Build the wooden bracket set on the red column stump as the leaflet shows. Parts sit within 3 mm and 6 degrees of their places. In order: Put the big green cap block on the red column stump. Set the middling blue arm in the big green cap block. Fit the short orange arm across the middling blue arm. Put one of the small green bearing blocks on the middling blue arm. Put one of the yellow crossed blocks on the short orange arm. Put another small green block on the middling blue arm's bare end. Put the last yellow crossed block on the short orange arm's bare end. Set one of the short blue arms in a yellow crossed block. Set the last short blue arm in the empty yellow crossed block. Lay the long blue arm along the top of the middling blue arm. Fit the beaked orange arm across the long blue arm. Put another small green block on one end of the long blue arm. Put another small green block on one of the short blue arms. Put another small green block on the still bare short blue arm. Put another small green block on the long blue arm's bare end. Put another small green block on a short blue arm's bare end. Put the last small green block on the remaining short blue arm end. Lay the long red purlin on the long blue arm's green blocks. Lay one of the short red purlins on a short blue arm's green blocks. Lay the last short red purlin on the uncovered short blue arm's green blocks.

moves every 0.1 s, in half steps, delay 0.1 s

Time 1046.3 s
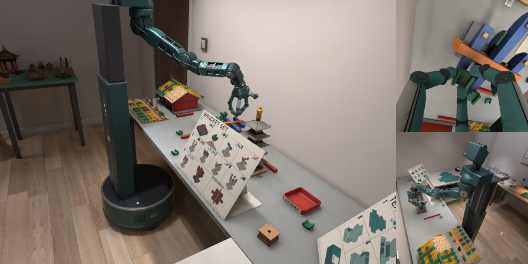C527 R563636581496600498407495465029t500480652i521512653m478512652e491574607

R500500500500502500500i492498497m507497497
R500502500i492498497m507498497
R499506502502502497500i492498497m507498498
R499508502503502495500i492498497m507498498
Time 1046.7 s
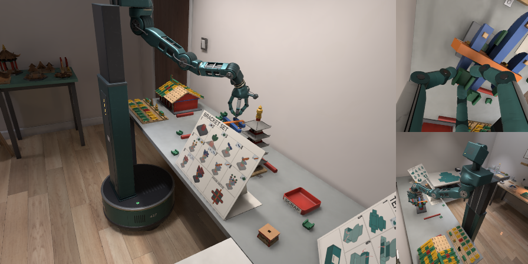C527 R563636581496600498406495465029t500480652i521512652m479512652e491575607

R500510500502502497500i492498497m507498498
R500508500501502498500i492498497m507498497
R500508500i492498497m507498497
R500508500i492498497m507498497
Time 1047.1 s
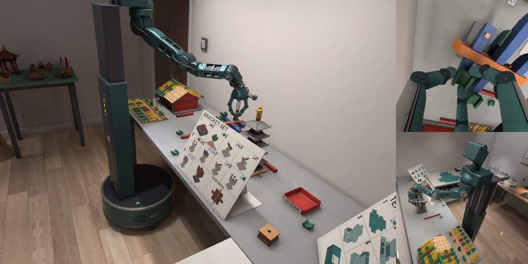C527 R563638581498600500406498467029t500480652i521512652m478513652e490577607

R500506500i492498497m507498498
R500508500i492498497m507498498
R500508500i492498497m507498498
R500504500i492498498m507498498
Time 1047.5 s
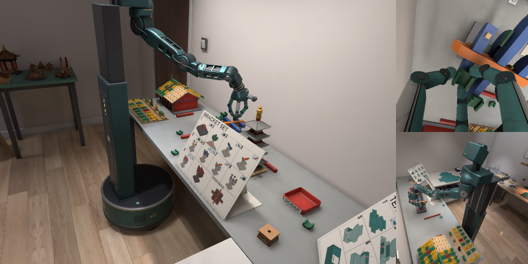C527 R563640581498600500406498467029t500480652i520512652m478513652e490577607

Ri492498498m507498498
Ri493498498m507498498
Ri493499497m507498497
Ri495499498m505498498
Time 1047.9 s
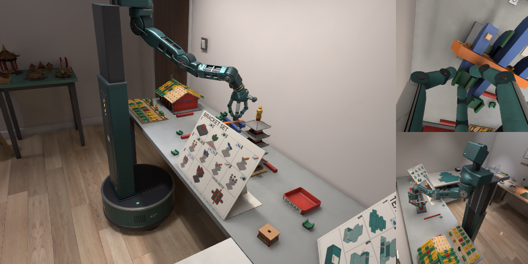C527 R563640581498600500406498467029t500480652i520512653m478513652e490576607

Rt500500499i498500500m502499500
Rt500499500i500500501m499500500
Rt500498500i501501500m499501500
Rt500497501i502501500m498501500
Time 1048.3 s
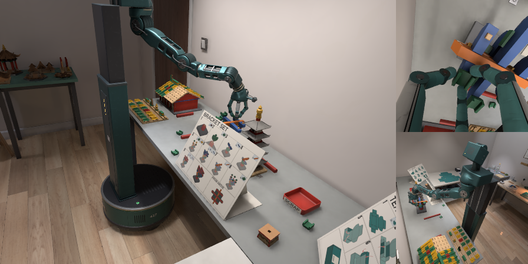C527 R563640581498600500406498467031t500480652i521512653m477513653e490576607

Rm498501500
Rt500492500i506503500m495503500
Rt500489500i510506500m493504500
Ri510506499m495503500
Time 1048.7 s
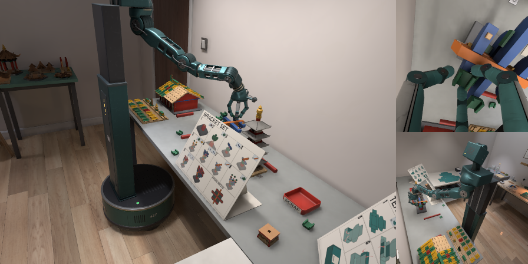C527 R563640581498600500406498467037t500476653i523513653m475515653e490576607

Ri508505499m498501500
Rt500498500i502501500
Ri498499500
hold
hold
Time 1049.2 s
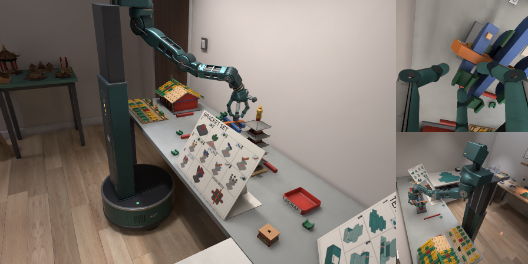C527 R563640581498600500406498467053t500466653i531518652m470517653e490576607

hold
R500494500i499499500
R500480500e497486501
R499464502e497472501
R500452500e497464501
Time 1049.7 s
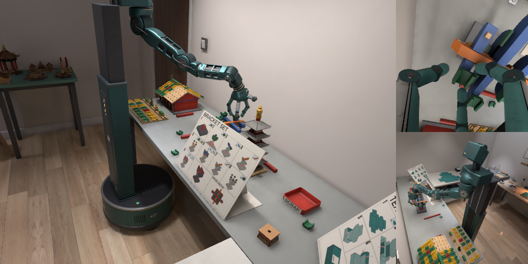C527 R563639581498600500406498467052t500466653i530517652m470517653e490576607

R499456502e497466501
R500462500e500464500
R500466500e500464500
R500470500e500464500
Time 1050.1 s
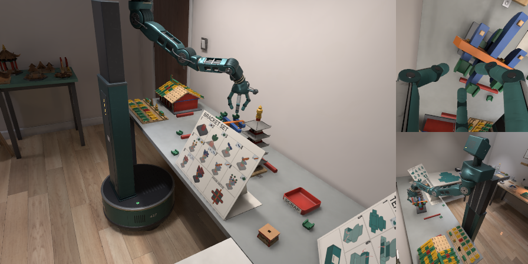C527 R563629581498600500406498467051t500466653i529517652m470517653e490568608

R500484500e500468500
Re500482500
hold
hold
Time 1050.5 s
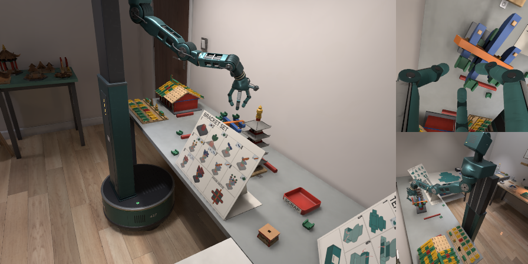C527 R563625581498600500406498467051t500466653i529517652m470517653e490561607

hold
R479498509
R454498520
R432500531
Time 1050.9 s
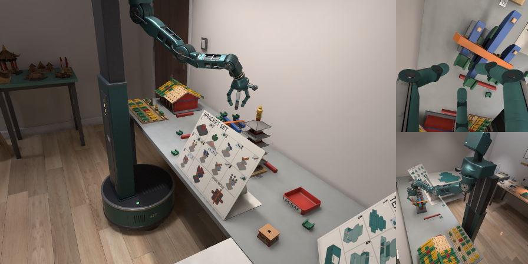C527 R560625582498600500406498467051t500466653i529517652m470517653e488565608

R419498537
R410500541
R407502542
R419502537
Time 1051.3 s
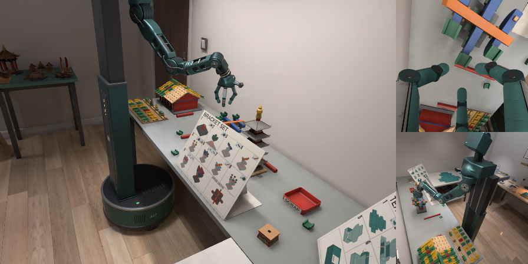C527 R542625590499600500406499467051t500466653i529517652m470517653e474584616

R439500527
R464500514
R487500507
hold
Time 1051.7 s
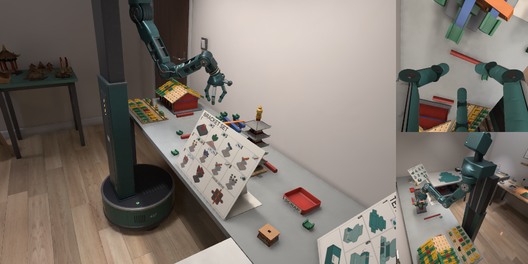C527 R531625595499600500406499467051t500466653i529517652m470517653e463593621

hold
hold
R500500500 B497500496
B488500486
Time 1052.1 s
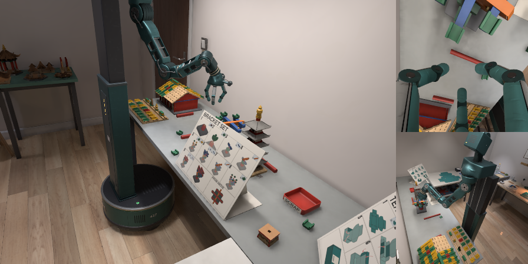C527 R531625595498600500406498467051t500466653i529517652m470517653e463593621

B476501473
R494498494501500498500 B465501460
R491496491 B456502449
R492496494 B447503439
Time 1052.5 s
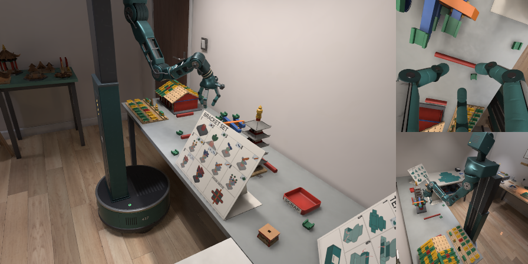C527 R517625578498600500403498476051t500466653i529517652m470517653e454593612

R494498498 B441504432
B437504429
R498498501 B436504427
B436504427
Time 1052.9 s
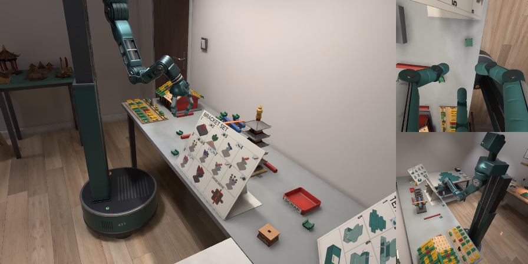C527 R479625544499600501400499497051t500466653i529517652m470517653e426593592

B439504430
B444504436
B451503444
B459502455
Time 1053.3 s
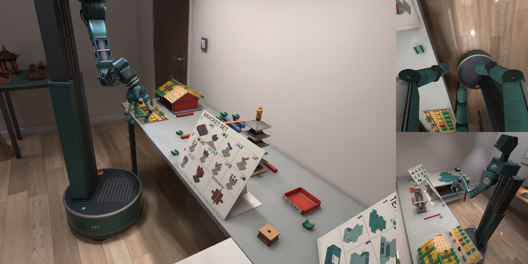C527 R439625522499600501401499516051t500466653i529517652m470517653e392593577

R506500504 B470502467
B481501479
R508502501 B492501492
B499501492
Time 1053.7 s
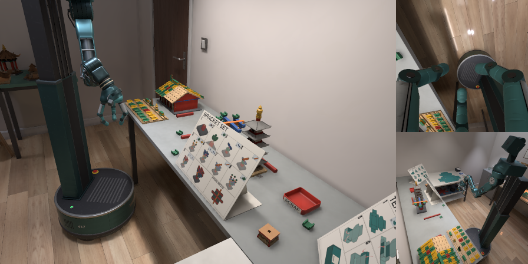C527 R414624512500600501404499527051t500466653i529517652m470517653e374593572

R508502501 B501501478
R502502500 B501501461
B500501447
B500501438
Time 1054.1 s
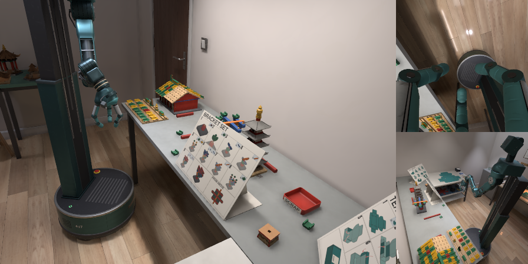C527 R407625507499600501406499534051t500466653i529517652m470517653e371593570

R496498499 B500501432
B500501429
B500501429
B500501433
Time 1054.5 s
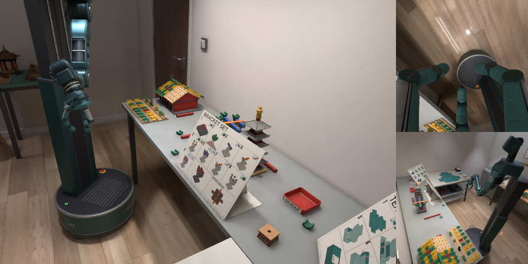C527 R385625495499600501414499550051t500466653i529517652m470517653e361593564

R498500501 B501501440
B501501451
B500501463
R503500501 B500501478
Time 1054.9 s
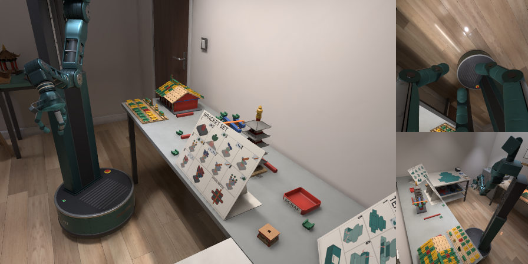C527 R363625488500600501424499565051t500466653i529517652m470517653e351593560

R504500502 B502501492
R506500501 B507501496
R504500499 B514501491
B523500481
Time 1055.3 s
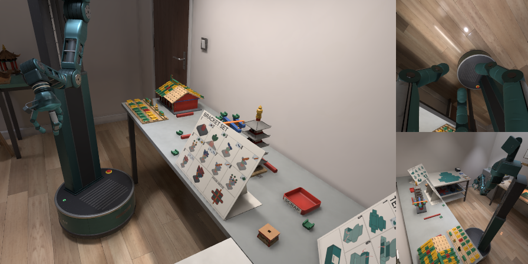C527 R359625487500600501427499568051t500466653i529517652m470517653e350593559

B533500471
R502502496 B541499464
B547498458
B553497453
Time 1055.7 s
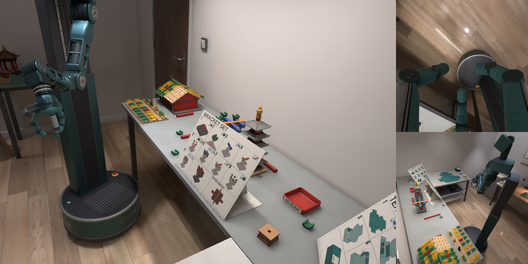C527 R364625479500600501431499572051t500466653i529517652m470517653e359593551

B559497451
B563496450
B566495448
B569495448
